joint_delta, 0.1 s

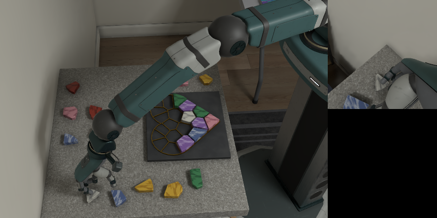R joints -3 79 43 37 18, 772 65 39, -27 17 -95, 93 -20 -30, 35, tips 15 11 124, 16 80 125, 6 44 74. Torso joints 787. Base. Camera 830 651 1063, -25 -59 -77, -92 39 0

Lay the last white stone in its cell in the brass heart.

R516470567468499501t500500500i500501500m500500499 B500500500
